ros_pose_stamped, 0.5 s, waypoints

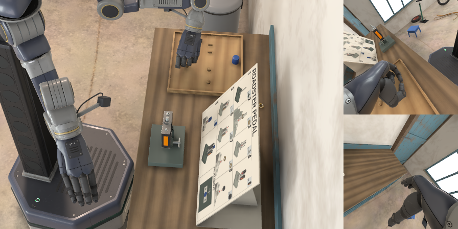R 341 -500 312, 0 0 -100, 58 -82 0, 96, tips 15 -12 123, 21 106 124, 4 106 125, -13 107 122, -28 104 102. L 418 189 31, -11 0 -99, -4 100 1, 0, tips 18 -35 107, 20 -55 109, 6 -45 63, -10 -43 57, -22 -42 51. Base. Camera 715 -1166 1524, -14 60 -79, 97 25 1
right_pose: {position: {x: 0.3412, y: -0.4998, z: 0.3122}, orientation: {x: -0.953, y: -0.302, z: 0.001, w: 0.001}}
right_gripper: {position: 0.0960}
right_thumb: {thumb_x: 0.0150, thumb_y: -0.0120, thumb_z: 0.1231}
right_index: {index_x: 0.0211, index_y: 0.1056, index_z: 0.1242}
right_middle: {middle_x: 0.0040, middle_y: 0.1062, middle_z: 0.1253}
right_ring: {ring_x: -0.0125, ring_y: 0.1067, ring_z: 0.1216}
right_little: {little_x: -0.0281, little_y: 0.1044, little_z: 0.1022}
left_pose: {position: {x: 0.4178, y: 0.1886, z: 0.0310}, orientation: {x: 0.020, y: -0.998, z: -0.002, w: 0.055}}
left_gripper: {position: 0.0000}
left_thumb: {thumb_x: 0.0177, thumb_y: -0.0352, thumb_z: 0.1070}
left_index: {index_x: 0.0202, index_y: -0.0549, index_z: 0.1090}
left_middle: {middle_x: 0.0063, middle_y: -0.0445, middle_z: 0.0628}
left_ring: {ring_x: -0.0097, ring_y: -0.0428, ring_z: 0.0565}
left_little: {little_x: -0.0219, little_y: -0.0422, little_z: 0.0515}
base: {forward: 0.0000, left: 0.0000, turn_left: 0.000}

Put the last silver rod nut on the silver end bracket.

right_pose: {position: {x: 0.3412, y: -0.4998, z: 0.3122}, orientation: {x: -0.953, y: -0.302, z: 0.001, w: 0.002}}
left_pose: {position: {x: 0.4052, y: 0.1224, z: 0.0566}, orientation: {x: 0.318, y: -0.945, z: 0.026, w: 0.072}}
left_gripper: {position: 0.0002}
left_thumb: {thumb_x: 0.0187, thumb_y: -0.0459, thumb_z: 0.1016}
left_index: {index_x: 0.0207, index_y: -0.0449, index_z: 0.1027}
left_middle: {middle_x: 0.0063, middle_y: -0.0446, middle_z: 0.0627}
left_ring: {ring_x: -0.0098, ring_y: -0.0429, ring_z: 0.0562}
left_little: {little_x: -0.0216, little_y: -0.0422, little_z: 0.0515}
